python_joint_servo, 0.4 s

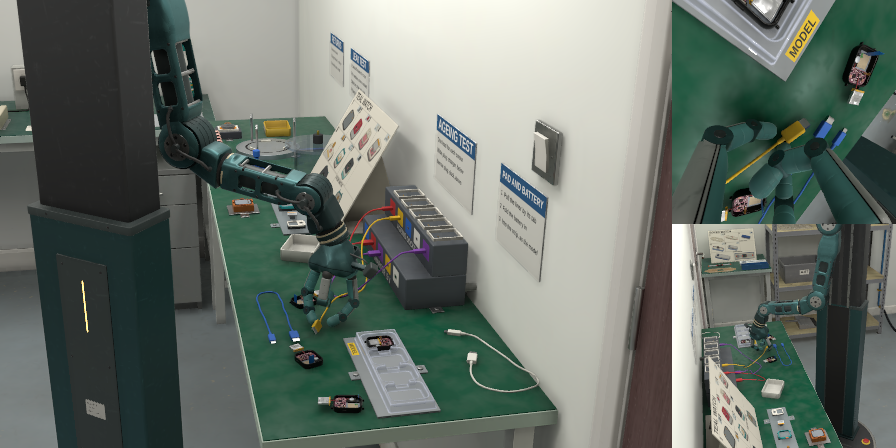R joints 81 2 79 7 -55 138, 94 -334 17, -33 5 -94, -64 72 27, 23, tips 0 -19 147, -18 -11 98, -17 10 152. Torso joints 836. Base. Camera -1230 -1051 775, 83 43 -35, 46 -89 1
arm.servo_j([1.419, 0.034, 1.373, 0.118, -0.956, 2.413])
arm.gripper.move(0.023)
arm.move_thumb(0.000, -0.019, 0.147)
arm.move_index(-0.018, -0.011, 0.098)
arm.move_middle(-0.017, 0.010, 0.152)
torso.move(0.836)
base.move(0.000, 0.000, 0.000)

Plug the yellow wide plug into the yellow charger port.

arm.servo_j([1.420, 0.036, 1.368, 0.118, -0.954, 2.412])
arm.gripper.move(0.018)
arm.move_index(-0.019, -0.011, 0.099)
arm.move_middle(-0.011, 0.007, 0.153)
